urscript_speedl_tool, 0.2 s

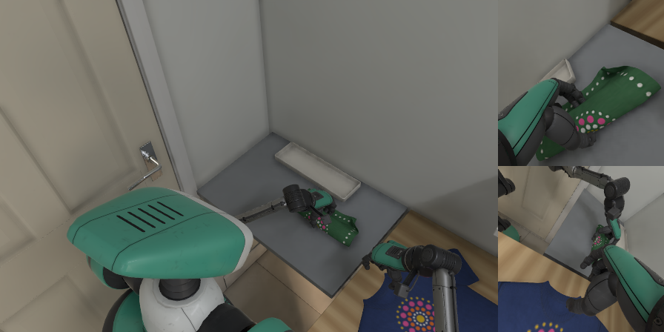R 243 974 514, -2 100 2, -66 -3 75, 40, tips 15 9 124, 15 84 125, 6 43 74, -10 40 66, -21 39 59. L 134 1074 781, 3 100 4, -74 5 -68, 51, tips 15 -9 124, 24 -75 125, 6 -75 126, -10 -40 64, -21 -39 57. Base. Camera 1090, -7 72 69, 100 10 0

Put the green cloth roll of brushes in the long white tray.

speedl(in_tool([0.000, 0.000, 0.000, 0.00, 0.00, 0.00]), a=5) # right
rq_move(150) # right
set_thumb([0.000, 0.000, 0.000]) # right
set_index([0.000, 0.000, 0.000]) # right
set_middle([0.000, 0.000, 0.000]) # right
set_ring([0.000, 0.000, 0.000]) # right
set_little([0.000, 0.000, 0.000]) # right
speedl(in_tool([0.000, 0.000, 0.000, 0.00, 0.00, 0.00]), a=5) # left
rq_move(204) # left
set_thumb([0.000, 0.000, 0.000]) # left
set_index([0.000, 0.000, 0.000]) # left
set_middle([0.000, 0.000, 0.000]) # left
set_ring([0.000, 0.000, -0.012]) # left
set_little([0.000, -0.005, -0.003]) # left
set_base([0.000, 0.000, 0.00])
